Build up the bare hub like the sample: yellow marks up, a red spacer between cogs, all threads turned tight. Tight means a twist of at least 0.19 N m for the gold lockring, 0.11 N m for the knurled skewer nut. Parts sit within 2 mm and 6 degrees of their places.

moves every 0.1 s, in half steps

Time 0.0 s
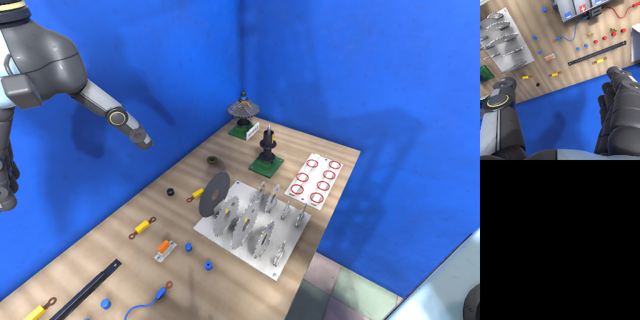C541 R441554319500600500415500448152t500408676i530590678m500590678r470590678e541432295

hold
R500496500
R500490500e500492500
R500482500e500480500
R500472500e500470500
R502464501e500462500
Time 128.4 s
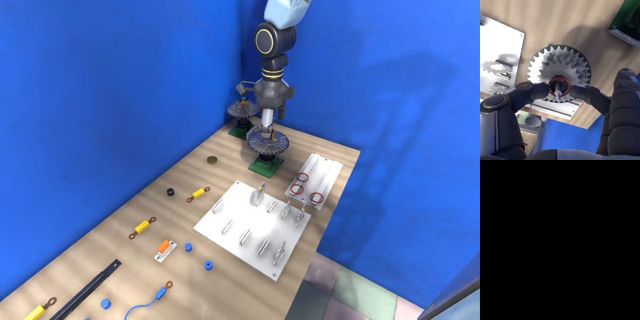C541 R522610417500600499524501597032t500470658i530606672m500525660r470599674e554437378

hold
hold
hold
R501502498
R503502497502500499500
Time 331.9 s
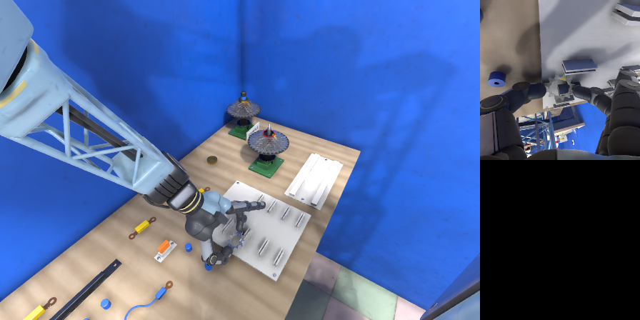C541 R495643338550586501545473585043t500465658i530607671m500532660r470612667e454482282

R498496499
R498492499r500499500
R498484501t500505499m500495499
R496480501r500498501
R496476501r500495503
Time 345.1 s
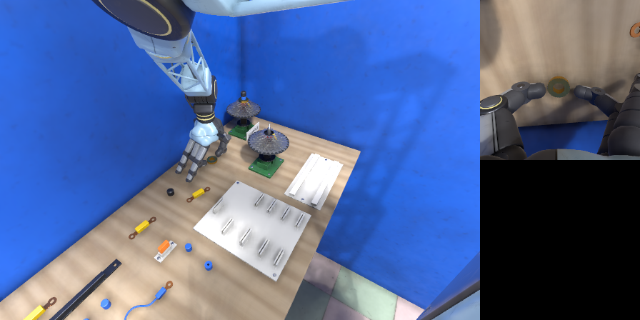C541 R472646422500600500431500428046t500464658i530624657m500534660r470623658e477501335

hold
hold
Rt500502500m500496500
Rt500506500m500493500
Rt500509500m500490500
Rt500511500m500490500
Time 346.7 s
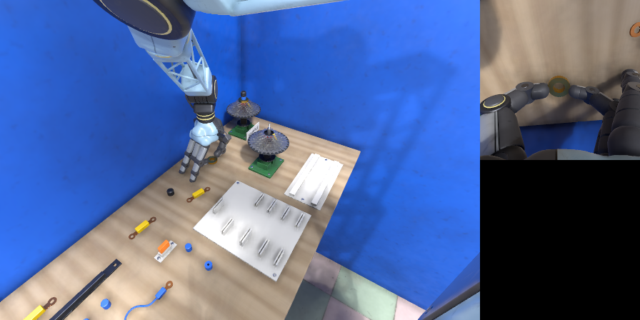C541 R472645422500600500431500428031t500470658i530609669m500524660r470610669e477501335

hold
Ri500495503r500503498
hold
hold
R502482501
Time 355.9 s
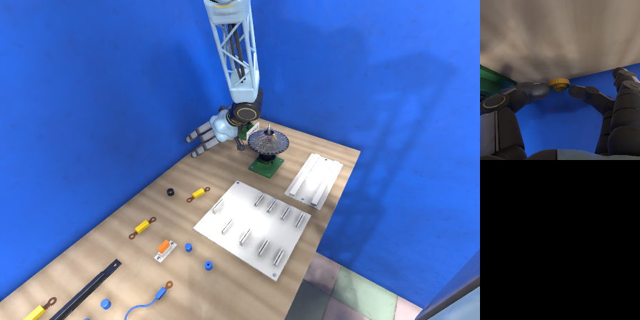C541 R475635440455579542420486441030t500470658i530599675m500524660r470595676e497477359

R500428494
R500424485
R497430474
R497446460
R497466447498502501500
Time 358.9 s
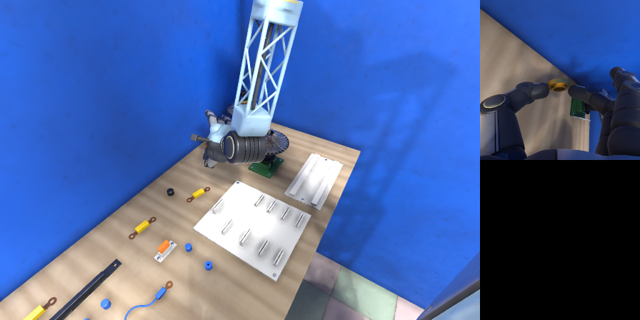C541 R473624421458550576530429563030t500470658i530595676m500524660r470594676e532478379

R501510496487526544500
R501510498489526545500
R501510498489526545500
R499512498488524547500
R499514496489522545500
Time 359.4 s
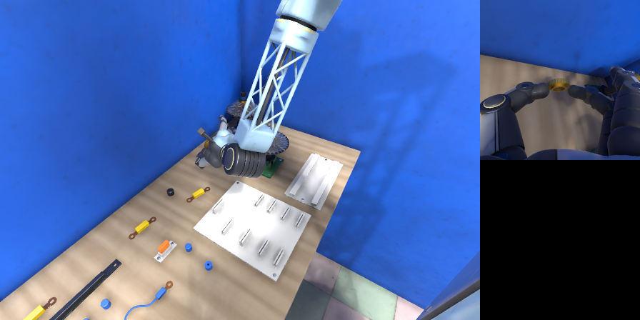C541 R473627420459542581568456558030t500470658i530595676m500524660r470594676e546493383

R501520496493518540500
R499530496493514531500
R501546496497508518500
R501554498
R501550498
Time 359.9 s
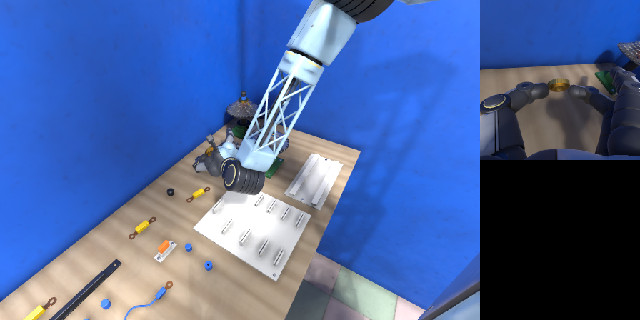C541 R473636420459536584582475551030t500470658i530595676m500524660r470594676e552509382

R498536499
R501520498
hold
hold
hold
R500500500
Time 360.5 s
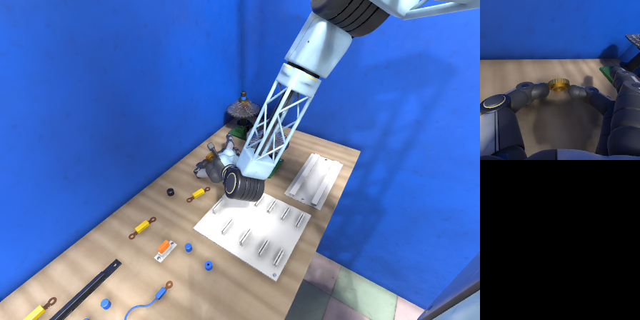C541 R473641420459536584582475551030t500470658i530595676m500524660r470594676e552513381

R500504500
R500506500
R500506500
R500504500
R500504500
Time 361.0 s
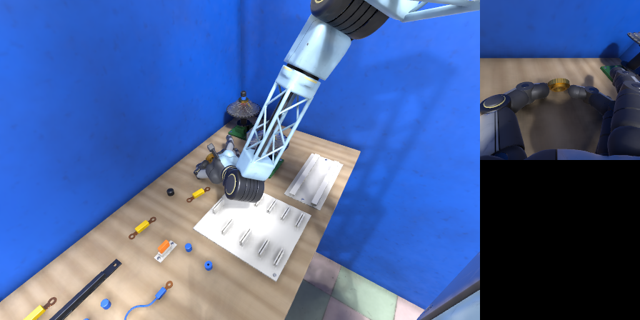C541 R473642420459536584582475551030t500470658i530595676m500524660r470594676e551514380

R500504500
R500504500
R500504500
R500504500
hold
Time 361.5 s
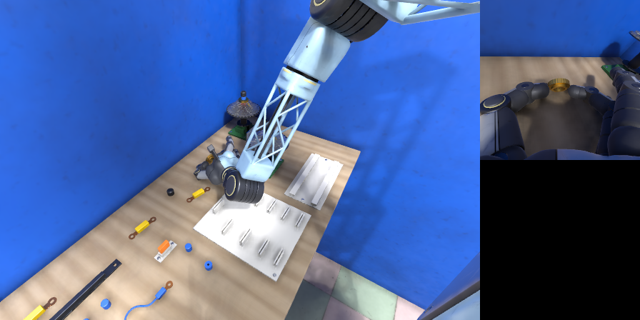C541 R473643420459536583582475551030t500470658i530595676m500524660r470594676e551515380

hold
R501500498
R501502496500502500500t500503498i500502499m500495498r500503499
R504502495i500505497m500496499r500506498
R504502493500500500500i500508496r500508497
R504502493t500502499i500509496r500508496
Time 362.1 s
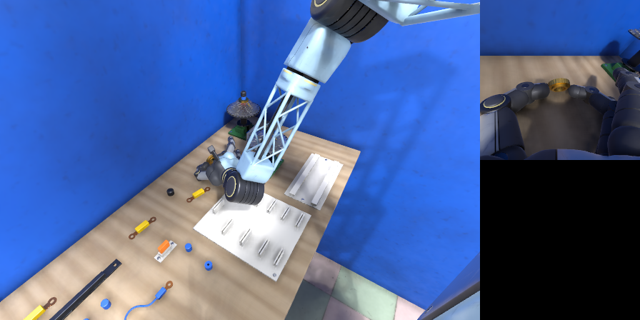C541 R474643419459536584583476551030t500471658i530600673m500524661r470601673e551515380

R504502493i500508496m500496498r500507496
R504504493i500506496r500506496
R504504493i500505497r500505497
R502504492i500504497r500504497
Ri500504498r500503498
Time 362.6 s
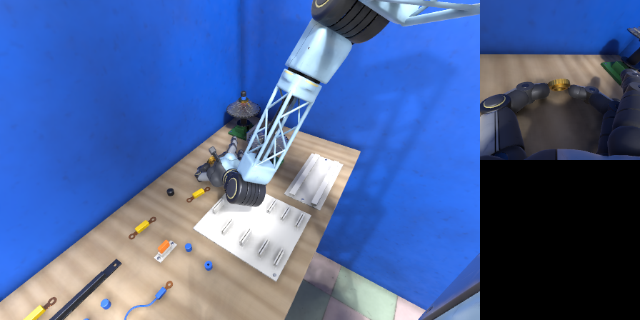C541 R474643418459536584583476551030t500471658i530609668m500524661r470609669e552516380

Rr500503498
Ri500502499
R500500500500500500500
Rr500501499
hold
hold
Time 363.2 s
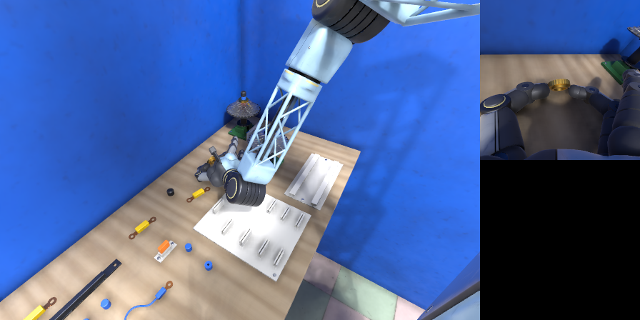C541 R474643418459537584583477551030t500471658i530612667m500524661r470612667e552515380

R500500500500500500500
hold
hold
hold
Rt500501500i500501499
Rm500498499
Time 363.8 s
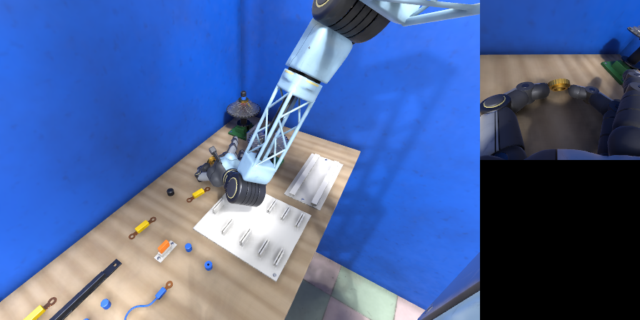C541 R474643418459537584583477551030t500471658i530612667m500524661r470612666e552515380

Rt500500499i500500501m500501500
Rt500499500
Ri500499501
Rt500498500m500502500
Rt500497500m500502500
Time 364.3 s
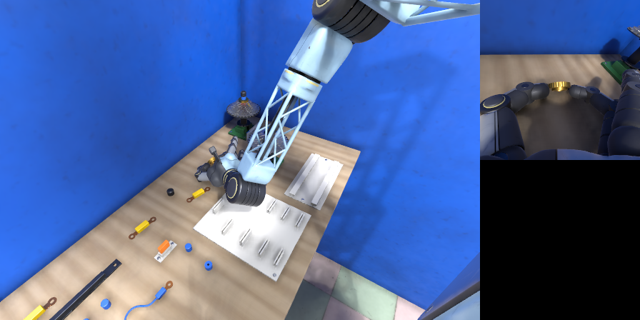C541 R475643418459537584583477551032t500470657i530611668m500526661r470612666e552515380

Rt500492501i500502498m500506500r500502499
Rt500489503i500507494m500509500r500507495
Rt500487505i500510492m500509502r500509493
Rt500489505i500510492r500509493
Rt500492504
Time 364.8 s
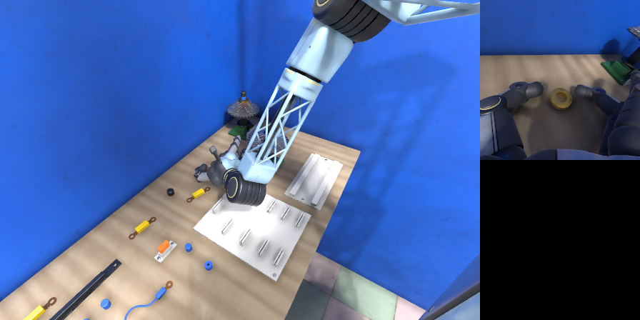C541 R475643418459537583583477551053t500459662i530621660m500536662r470622659e552515380

Ri500504497r500504497
Rt500496501
Rt500498500i500501499r500501499
Rt500500498
Rt500501498
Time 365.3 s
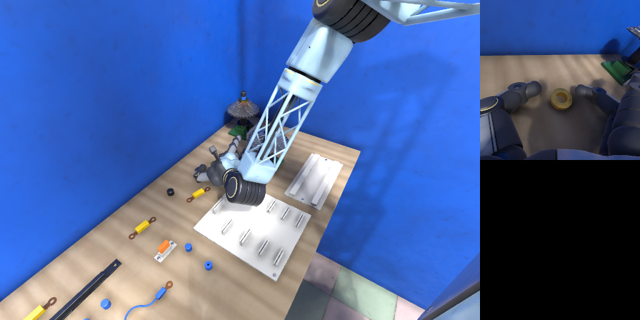C541 R474643418459537584583477551056t500457663i530622660m500536663r470624657e552515380

Rt500501498i500504497
R501496498t500502499
R501486498503498497500i500503497
R501474498t500502500
R500466500t500503500
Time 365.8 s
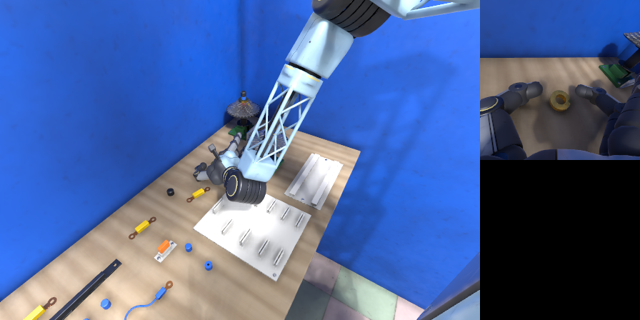C541 R474640417459536584582476551054t500459661i530625657m500536663r470625657e552513381

R500468500
R500474500
R500486500
hold
R499498502
hold
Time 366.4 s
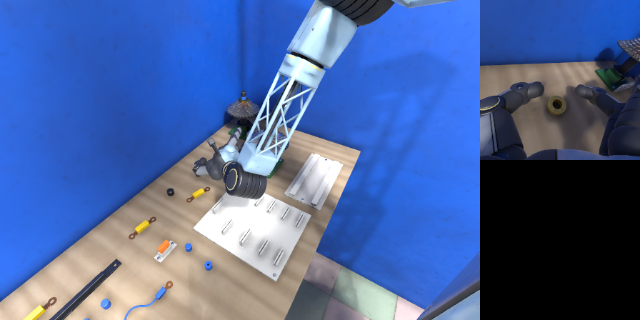C541 R474635417459536584582476551051t500461661i530625657m500536663r470625657e553508382

hold
R500494500496498493500t500503497
R500484500491496483500t500502500i500497503m500497499r500497502
R499480502484490470500t500501498i500500501m500499497r500501500
R499484502476484455500t500500501m500499500r500501500
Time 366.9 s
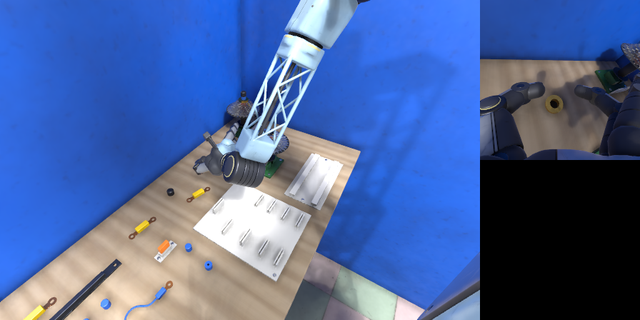C541 R475633417461548578575468557048t500463660i530624657m500534661r470624658e551499384

R499488504470478447500t500501500i500498501m500499500r500497503
R499488504466474446500t500501499i500501499m500501500r500500501
R499490502463472448500t500501500i500500499m500498498r500498501
R501490504464472452500i500501499r500499500
R499490504466472459500t500500499i500504496m500500499r500503497e416410461
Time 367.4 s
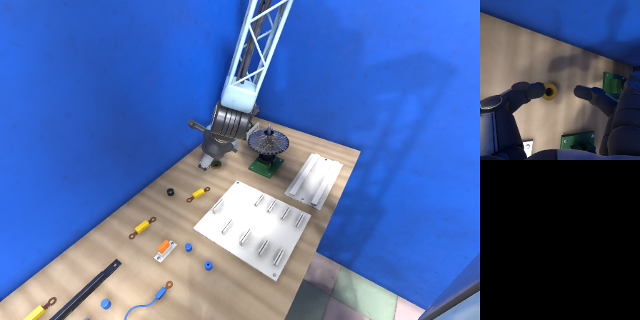C541 R475631418474581552542461582046t500464659i530619662m500533660r470621660e535469380

R499492504472476467500t500501499i500505496e419430457
R499494502474480474500e408448450
R499494502476480476500i500505496
R499494504478480477500
R497494503477478479500
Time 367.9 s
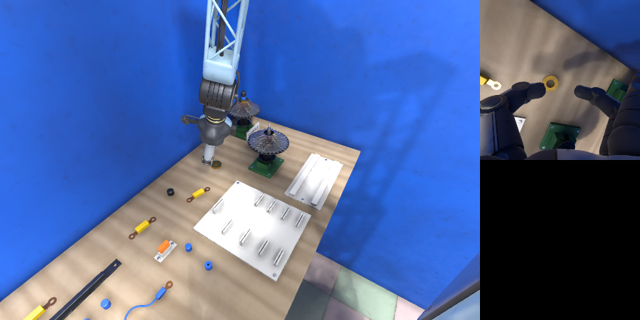C541 R475630418485594529517474595046t500464658i530624658m500534660r470624657e513457368

R497494503477478481500m500499500e391506424
R499494504475476480500i500502498e418518440
R503496503469472476500e453532469
R508500502466468475500e488542499
R515516500476478483500e505540510
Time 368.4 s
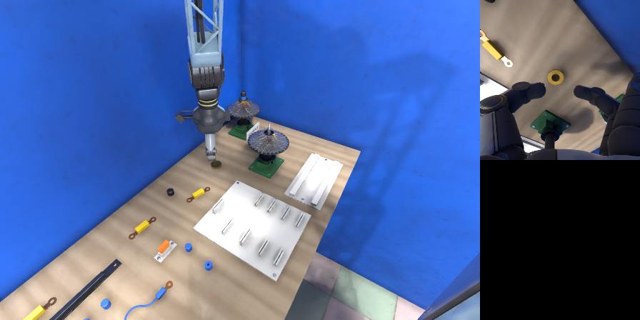C541 R475629418499600502490498600045t500464658i530623659m500533660r470625657e498462358

R520532495
R510538493
R504532495
R501520498
hold
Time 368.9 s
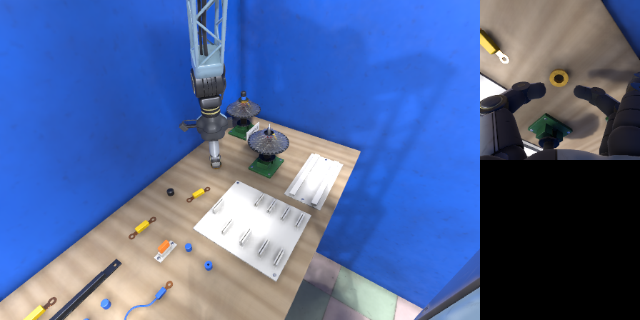C541 R477637416500600500489500599045t500464658i530623659m500533660r470625657e499469360

R500500500
hold
R500502500
R500512500
R498522499
R498532499
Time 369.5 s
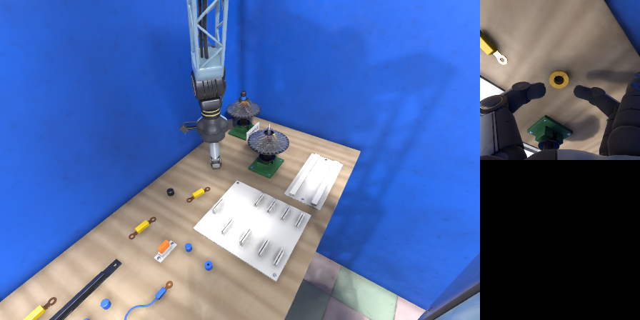C541 R477639416500600500489500599045t500464658i530623659m500533660r470625657e499472360

R498534499
R501530498
R498520499
R501512498
hold
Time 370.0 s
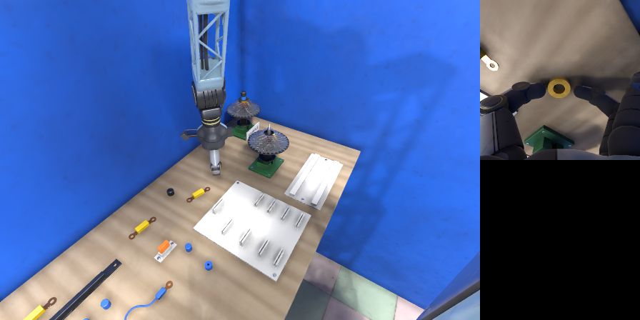C541 R477646416500600500489500599045t500464658i530623659m500533660r470625657e499478360

hold
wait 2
Ri500502498m500498500
Rt500504499m500495500
R500498500t500507499m500492500
Rt500510500m500490500
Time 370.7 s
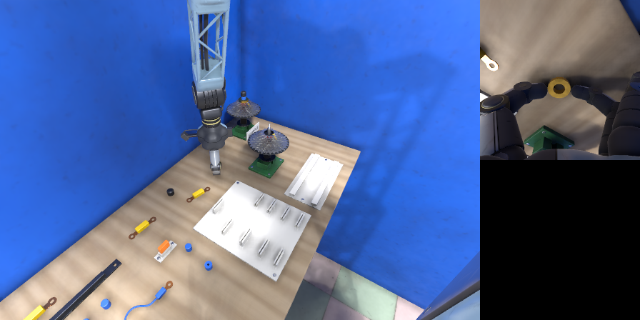C541 R477645416500600500489500599036t500468658i530622659m500528660r470625657e499478360

Rt500510500m500495500
Rt500499500m500499500
Rt500499499i500502498m500496498r500498502
Rt500500498i500498502m500493497r500494505
Ri500495504m500494498r500493506
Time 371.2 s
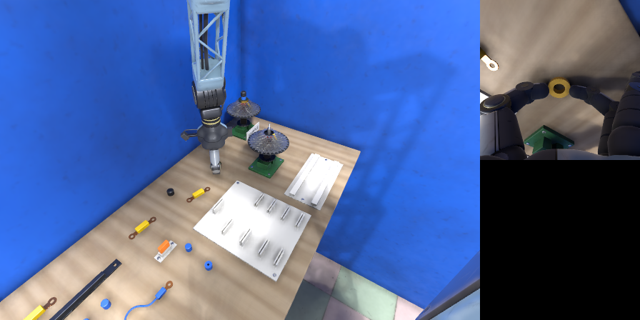C541 R477645416500600500489500599032t500470658i530620661m500525660r470621660e499478360

Rt500503499i500494504m500494498r500492506
Ri500495504r500492506
Rr500492506
Ri500501499r500492505
Rr500492505
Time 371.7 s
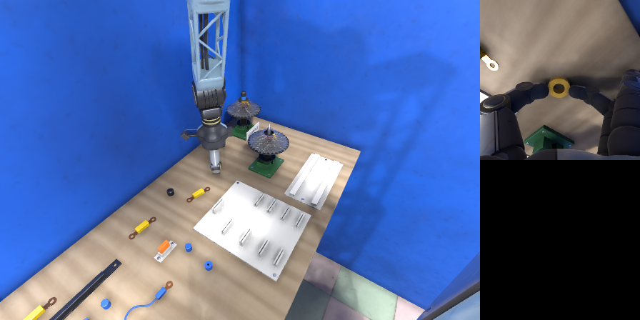C541 R477645416500600500489500599031t500470658i530612668m500524660r470609668e499478360

Rr500493504
hold
hold
hold
R500482500t500504499
R502460501498498499500i500504497r500499501
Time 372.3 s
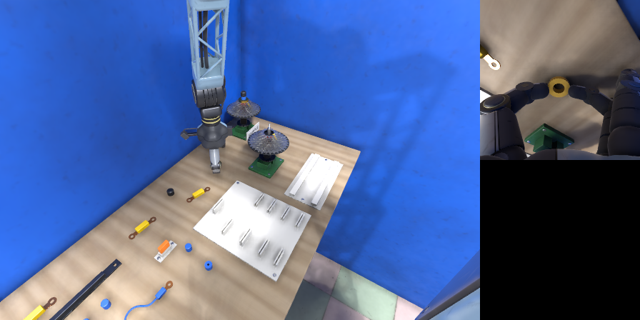C541 R477643416500600500489500599030t500470658i530609669m500524660r470605671e498476360

R508434500498482499500t500505498
R516424501500464500500i500504497m500494498r500499501
R521430500500442500500t500505498i500502499m500493498r500495502
R525446501498424499500t500506498i500500499m500492497r500494503
R525458499498416499500i500499500r500493503
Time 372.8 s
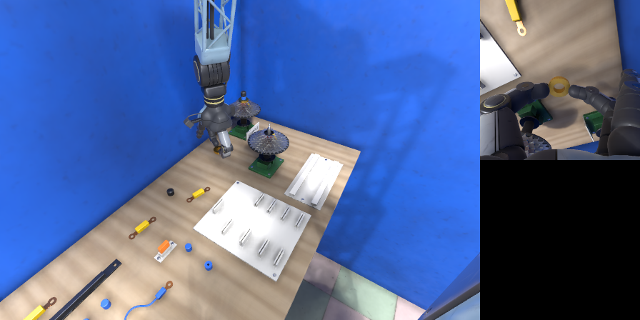C541 R481627416500600500446500584030t500471658i530609669m500524660r470601673e505459363

R529464500498414499500i500498501r500495503
R532468499498414499500i500492505r500495502
R533468501498414499500
R535472500498416499500
R535472502498416499500
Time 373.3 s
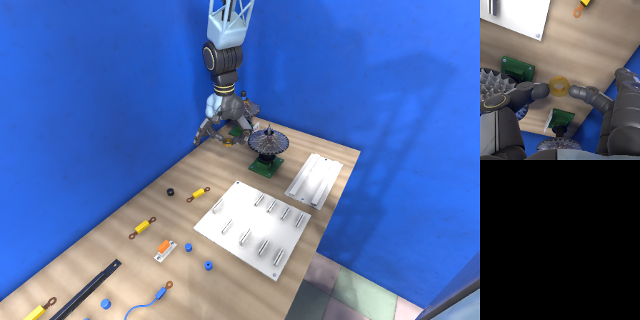C541 R490619416500600500402500522030t500471658i530602674m500524660r470595676e519449369

R536474498498416499500
R535474500500414500500
R537474501500414500500
R538474499498416499500
R535472500498416499500e562476516
